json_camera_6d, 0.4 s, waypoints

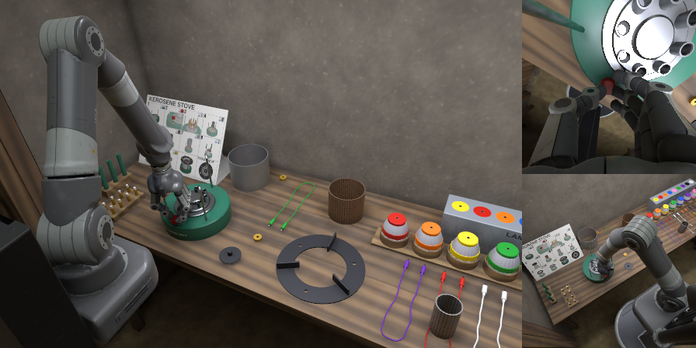R -288 129 1342, 9 81 59, 99 -11 1, 8, tips 0 -16 176, 30 14 178, 0 15 178, -30 14 178. Base. Camera 1764, -8 -81 -58
{"arm": {"position": [-0.288, 0.129, 1.342], "rotation": [-0.077, -0.582, 0.810, 0.993, -0.115, 0.013], "gripper": 0.008, "thumb": [0.000, -0.016, 0.176], "index": [0.030, 0.014, 0.178], "middle": [0.000, 0.015, 0.178], "ring": [-0.030, 0.014, 0.178]}, "base": [0.000, 0.000, 0.000]}

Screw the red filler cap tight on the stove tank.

{"arm": {"position": [-0.290, 0.134, 1.343], "rotation": [0.744, -0.435, 0.507, 0.662, 0.384, -0.643], "gripper": 0.008, "thumb": [0.000, -0.020, 0.177], "index": [0.030, 0.015, 0.178], "middle": [0.000, 0.010, 0.176], "ring": [-0.030, 0.015, 0.178]}, "base": [0.000, 0.000, 0.000]}
